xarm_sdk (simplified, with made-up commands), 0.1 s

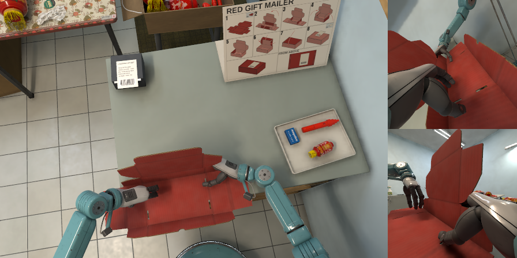R 479 -22 827, -12 82 -56, 81 41 43, 55, tips 18 13 124, 22 84 125, 4 83 125. L 437 182 842, 3 -11 -99, -20 97 -11, 58, tips 15 -10 124, 21 -83 125, 4 -83 125. Base. Camera 302 35 1952, 30 -6 -95, -18 -98 0
right.set_servo_cartesian([479.1, -22.2, 827.1, 142.4, -45.2, 145.6])
right.set_gripper_position(487)
right.move_thumb(18.3, 13.5, 123.6)
right.move_index(22.0, 84.4, 124.8)
right.move_middle(4.2, 82.7, 125.1)
left.set_servo_cartesian([437.1, 181.8, 842.1, -173.6, 0.5, -168.3])
left.set_gripper_position(510)
left.move_thumb(14.7, -10.4, 124.4)
left.move_index(21.5, -82.5, 125.1)
left.move_middle(4.0, -83.3, 125.4)
base.move(0.0, 0.0, 0.0)

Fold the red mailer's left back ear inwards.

right.set_servo_cartesian([478.0, -20.9, 818.5, 142.9, -43.9, 145.3])
right.set_gripper_position(540)
right.move_thumb(-6.6, 3.4, 120.6)
right.move_index(19.8, 77.2, 126.9)
right.move_middle(3.7, 82.7, 125.2)
left.set_servo_cartesian([442.9, 231.6, 840.1, -170.9, 0.4, -164.7])
left.set_gripper_position(506)
left.move_thumb(14.9, -10.7, 124.4)
left.move_middle(4.0, -83.0, 125.4)
base.move(-0.1, 0.1, 0.0)
